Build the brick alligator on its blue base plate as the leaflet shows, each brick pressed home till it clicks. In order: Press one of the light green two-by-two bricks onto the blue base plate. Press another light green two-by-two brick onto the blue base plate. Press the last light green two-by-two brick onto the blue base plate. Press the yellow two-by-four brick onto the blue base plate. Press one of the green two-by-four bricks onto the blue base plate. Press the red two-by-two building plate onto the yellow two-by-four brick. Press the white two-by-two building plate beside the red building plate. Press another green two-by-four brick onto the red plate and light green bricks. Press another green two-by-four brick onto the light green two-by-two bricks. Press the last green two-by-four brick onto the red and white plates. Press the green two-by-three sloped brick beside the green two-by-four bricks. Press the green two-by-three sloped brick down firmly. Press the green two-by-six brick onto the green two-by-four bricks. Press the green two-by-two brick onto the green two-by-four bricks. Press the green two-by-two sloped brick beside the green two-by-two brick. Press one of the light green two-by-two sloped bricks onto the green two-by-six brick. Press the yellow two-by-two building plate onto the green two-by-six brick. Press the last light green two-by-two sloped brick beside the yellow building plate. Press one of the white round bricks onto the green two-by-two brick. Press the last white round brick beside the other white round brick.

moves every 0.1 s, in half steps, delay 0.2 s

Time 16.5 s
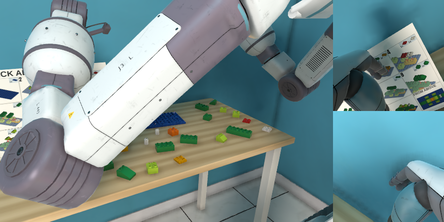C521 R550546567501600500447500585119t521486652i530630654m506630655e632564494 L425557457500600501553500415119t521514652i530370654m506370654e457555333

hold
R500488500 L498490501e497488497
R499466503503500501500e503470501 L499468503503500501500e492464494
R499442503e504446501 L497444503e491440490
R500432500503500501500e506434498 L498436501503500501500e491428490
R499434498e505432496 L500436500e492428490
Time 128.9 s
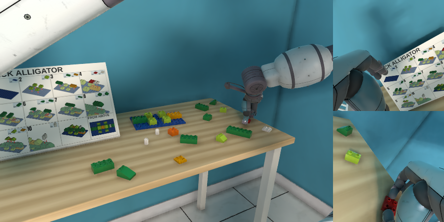C521 R593614511500600501550500587014t524533633i526580635m509555593e682515458 L397515419500600501553501415119t521514652i530370654m506370654e429518299

R497496499i500497500m500500496
R497486499499498498500
R492466501499496498500e504482511
R477450501500492500500t500504499i501495498m500500498
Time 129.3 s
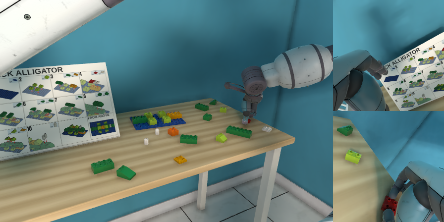C521 R593614510500600500550500587014t524534633i526581634m509555589e681515458 L397515419500600501553501415119t521514652i530370654m506370654e429518299

R444452503500482500500
R409462505500472500500t500505499i501493498m500500497
R386474506498468501500e441516526
R382480507498468501500t501507497i501493497m500500497e433518528
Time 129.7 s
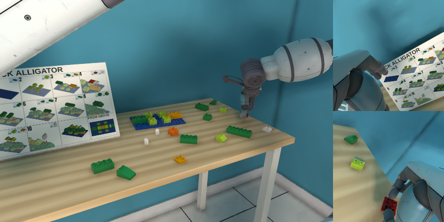C521 R588606511500600501544499590013t524534633i526580635m509555586e681513460 L397515419500600501553501415119t521514652i530370654m506370654e429518299

R380486508500468500500t501508497i502492497e431518527
R382492505500466500500e428522524
R380490506501466502500t501509496i502491496m500501498e425518522
R382494507501466502500e425514522
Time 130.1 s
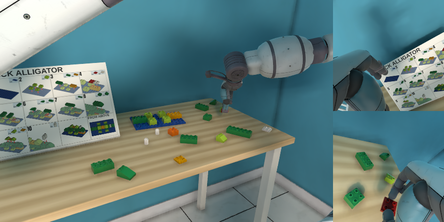C521 R564602512501600499522500597013t524534634i526580636m509555582e667517465 L397515419500600501553500415119t521514652i530370654m506370654e429518299

R382498505501468502500e422514519
R382498505501468502500m500500498e421512517
R380500506501466502500e419508516
R384504506501466502500e418506514
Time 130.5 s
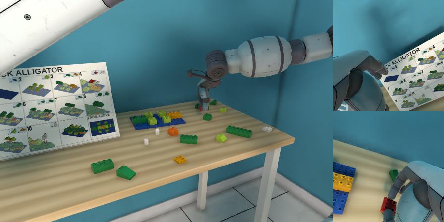C521 R540600513501600500499500600014t524534634i527579636m509556580e651520470 L397515419500600501553500415119t521514652i530370654m506370654e429518299

R394508505501470502500e423506510
R409510505501476502500e433504507
R440522503501482502500
R469526502501490502500
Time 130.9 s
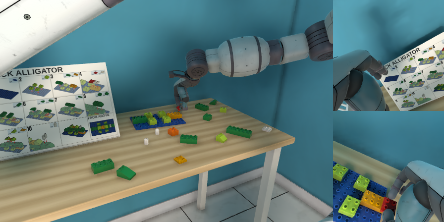C521 R518600514501600500478500598013t524534634i527579636m509556579e634521473 L397515419500600501553501415119t521514652i530370654m506370654e429518299

R494524500501496502500
R500512500
hold
hold
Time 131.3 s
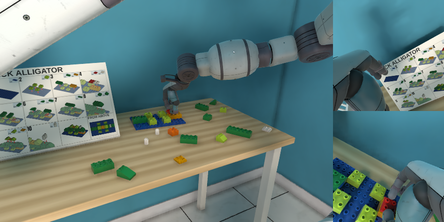C521 R507605514501600500467500594013t524534634i527579636m509556579e627523473 L397515419500600501553501415119t521514652i530370654m506370654e429518299

hold
hold
hold
R503500501496508506500
R503500503491512511500
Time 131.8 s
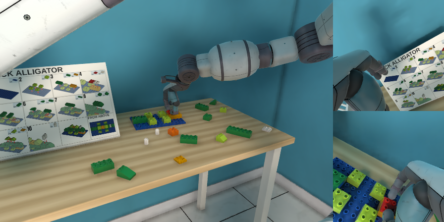C521 R507605515500600500467500595013t524534634i527579636m509556579e627523473 L397515419500600501553501415119t521514652i530370654m506370654e429518299

R503502501493510511500
R499500498
R499504496
R500504500
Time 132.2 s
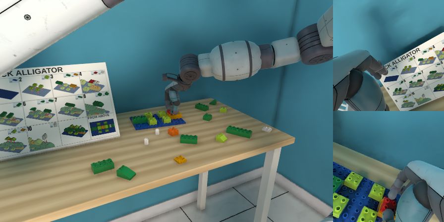C521 R507606515494600496473502596013t524534634i527579636m509556579e629524472 L397515419500600501553501415119t521514652i530370654m506370654e429518299

R501506502
R499504503
R501502502
R503502501
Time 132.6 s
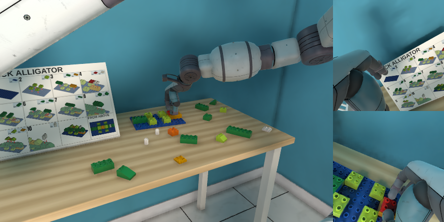C521 R507606515494600496473502596013t524534634i527579636m509556579e629525472 L397515419500600501553501415119t521514652i530370654m506370654e429518299

R502502499
R499504498
R499510498
R499516498
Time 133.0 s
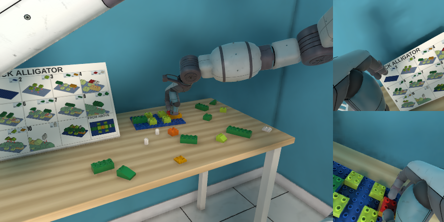C521 R507607515494600496473502596013t524534634i527580636m509556579e629525471 L397515419500600501553501415119t521514652i530370654m506370654e429518299

R499526498
R500532500
R500532500
hold
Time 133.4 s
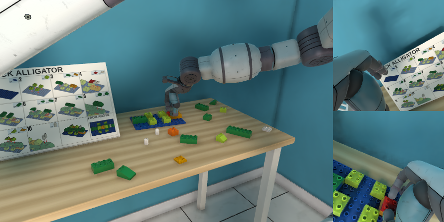C521 R507608515493600496473502596014t524534633i527580635m509556579e628526471 L397515419500600501553501415119t521514652i530370654m506370654e429518299

hold
hold
R500512500t500507498i500493499e499498503
R500502500500500500500t500502500i500497500e502494506
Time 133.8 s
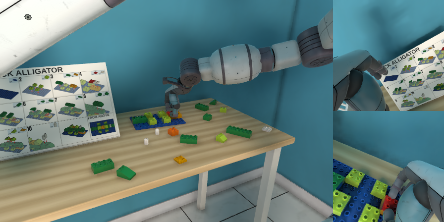C521 R507609515493600496473501596013t524534632i527580633m509556579e628526470 L397515418500600501553501415119t521514652i530370654m506370654e430518298

R500500500t500499500i501500500
Ri500501500
R500500500t500498500
Rt500498500i500501500
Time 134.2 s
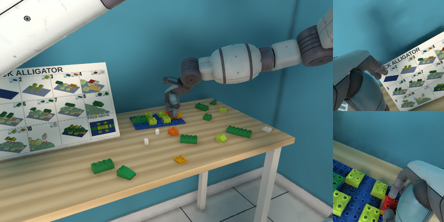C521 R507609515493600496473502596014t524534632i527581634m509556579e629526471 L397515419500600501553500415119t521514652i530370654m506370654e429518299

R500496500t500496500i500503500
R500490500t500493501i499508500m500499504
R504472499500502500500i498509501m500500507
R517458494499504498500i498506501m500500507
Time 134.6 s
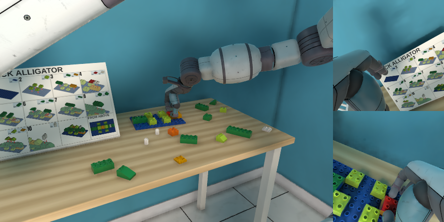C521 R507608515493600496473501596017t524531632i527582634m509556579e629525471 L397515419500600501553501415119t521514652i530370654m506370654e429518299

R550462486499514498500i499502501m500500508
R586478478501522497500m500499506e568492495
R606494472501528497500m500499505e578496489
R611496472499530498500e579494485
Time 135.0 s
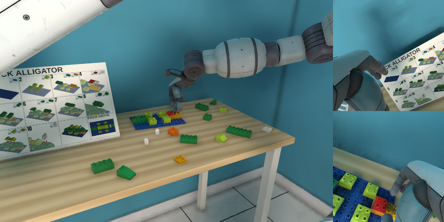C521 R511601514493600497477501597027t524526633i525591635m509555587e633523472 L397515419500600501553501415119t521514652i530370654m506370654e429518299

R610500470499530496500m500500502e578494481
R611500472499530496500e575492480
R610502470499530496500e573492478
R613504472499530496500e573488478
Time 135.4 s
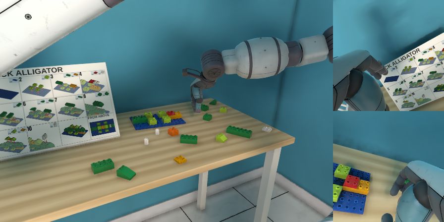C521 R536599507494600499500501600027t524526633i525591635m509554593e650522469 L397515419500600501553501415119t521514652i530370654m506370654e429518299

R611504472499528496500
R613506472498530494500
R613506472498530494500
R611506472499530496500e566476476
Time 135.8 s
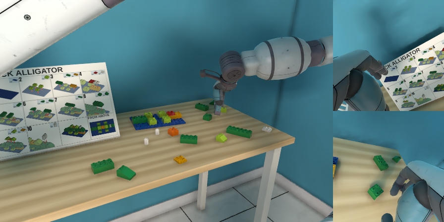C521 R558599502495600500520501598027t524526633i525591635m509554593e666520464 L397515419500600501553501415119t521514652i530370654m506370654e429518299

R611508472499530496500e564472477
R611510472499530496500e561470476
R611514472499530496500e561470474
R611514472499530496500e557468475
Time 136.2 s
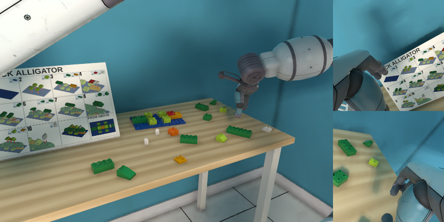C521 R581600496497600501541501591027t524526633i525591635m509554593e680515459 L397515419500600501553501415119t521514652i530370654m506370654e429518299

R599518474499526496500
R582520480497522497500
R552524485497516497500
R527526493
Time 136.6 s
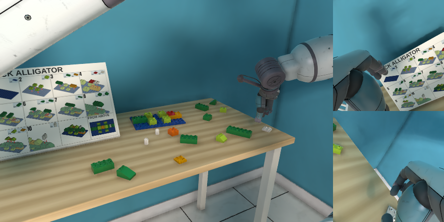C521 R602603491499600501557500582027t524526633i525591635m509554593e692509454 L397515419500600501553501415119t521514652i530370654m506370654e429518299

R508522498499504498500
R502512499
hold
hold
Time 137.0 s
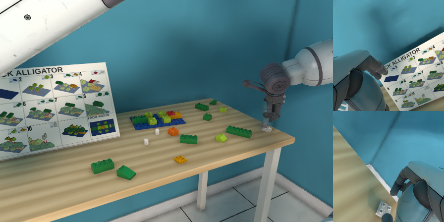C521 R608607489500600500562500578027t524526633i525591635m509554593e695508452 L397515419500600501553501415119t521514652i530370654m506370654e429518299

R499512498
R499526496500502500500
R499530496
R500524500
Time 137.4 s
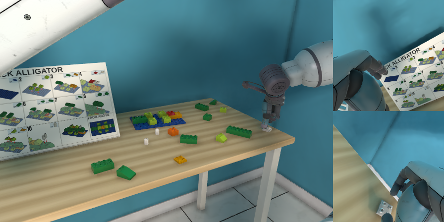C521 R608609489500600500563500578027t524526633i525591635m509554593e694509452 L397515419500600501553501415119t521514652i530370654m506370654e429518299

R500516500
R499512498
hold
hold
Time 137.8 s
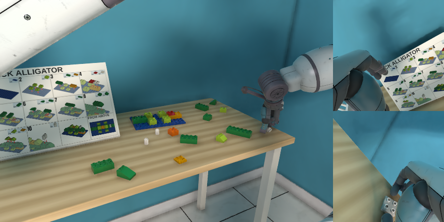C521 R608614489500600500563500577027t524526633i525591635m509554593e693512451 L397515419500600501553501415119t521514652i530370654m506370654e429518299

R500504500
hold
Rt500502500i500499501
Rt500505500i500496501
Rt500505500
R499504498t500504500i500495501
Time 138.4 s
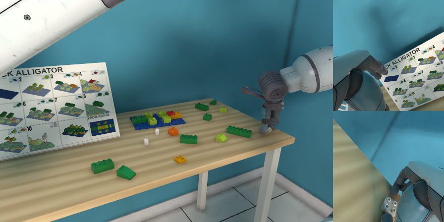C521 R608614489500600500563500577026t524526633i525590635m509554593e693512451 L397515419500600501553501415119t521514652i530370654m506370654e429518299

Ri501495501
Rt500502500
Rt500502500i501495500
Rt500502500i500495500
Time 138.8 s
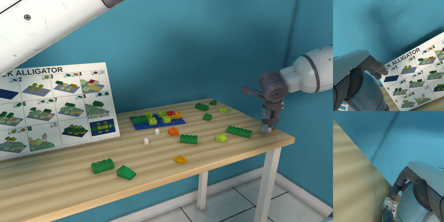C521 R608614489500600500563500577018t524531634i525585635m509554593e693512451 L397515419500600501553501415119t521514652i530370654m506370654e429518299

Rt500503500i500495501
Rt500500499i500499500
Rt500502498i500498499m500500498
Rm500500496
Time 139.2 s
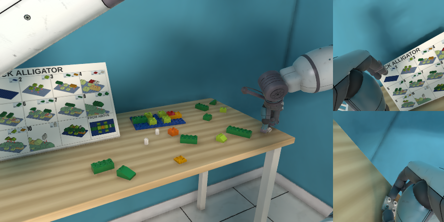C521 R608614489500600500563500577014t524533634i526580635m509554593e693512451 L397515419500600501553501415119t521514652i530370654m506370654e429518299

Rt500504499i500497499
R500496500m500500496
R500486500
R492468502500498500500i501495499m500500497
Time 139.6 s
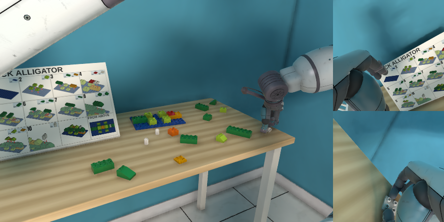C521 R607614489500600500563500577013t524534633i526580635m509554589e693512451 L397515419500600501553501415119t521514652i530370654m506370654e429518299

R479452507500492500500t500504499m500500497e501480515
R447452517500480500500t500505498i501494498e482492523
R416462527500472500500t500506498i501493498m500500497e463510527
R395474532500466500500e446524528
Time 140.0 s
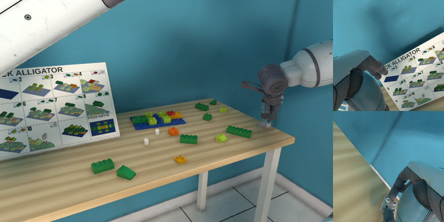C521 R605607490500600500560500580013t524534633i526580635m509554585e693510452 L397515419500600501553501415119t521514652i530370654m506370654e429518299

R387480535500466500500t501507497i501492497m500501497e438526529
R387486535500464500500e434526530
R388490537500464500500t501509497i502491496m500501498e434524530
R389494534500464500500e433522528
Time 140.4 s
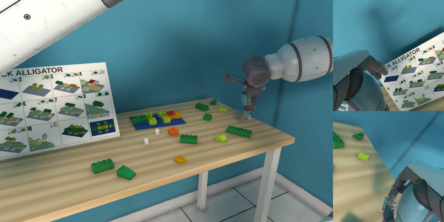C521 R583602496500600500540500592013t524534634i526580636m509555582e683513458 L397515419500600501553501415119t521514652i530370654m506370654e429518299

R387490535501466502500i502490496m500500498e433518528
R387492535501466502500e431514527
R389498534501466502500e430514525
R388498537501464502500e428510526
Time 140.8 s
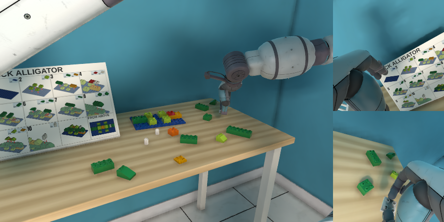C521 R560600503501600499516500599013t524534634i527579636m509556580e669518464 L397515419500600501553501415119t521514652i530370654m506370654e429518299

R388500537501464502500e428506524
R387502535501464504500e425506522
R389502534501466504500e425502520
R402510530501470502500e430504517
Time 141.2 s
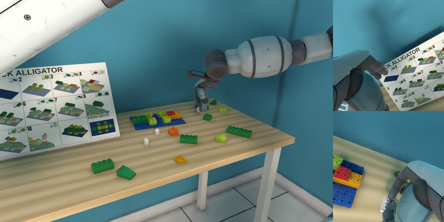C521 R537600511501600499491501600013t524534634i527579636m509555579e653520469 L397515419500600501553501415119t521514652i530370654m506370654e429518299

R414512528501474502500e439502512
R445520518501482502500
R473526509501490502500
R492522502501496502500
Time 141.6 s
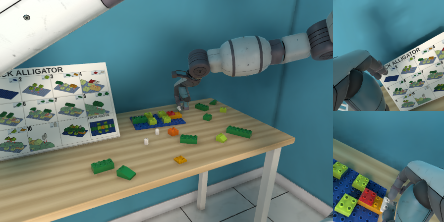C521 R517602517501600499470501595013t524534634i527579636m509555579e638521473 L397515419500600501553501415119t521514652i530370654m506370654e429518299

R498512501
hold
hold
hold
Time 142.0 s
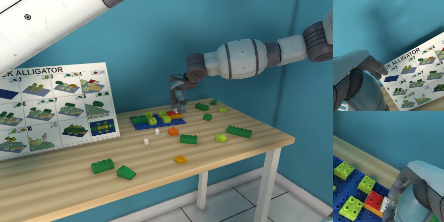C521 R515605517501600500467500595013t524534634i527579636m509555579e634522473 L397515419500600501553501415119t521514652i530370654m506370654e429518299

hold
R501500502496506508500
R501500504494510513500
R503504503495508510500
R504506499
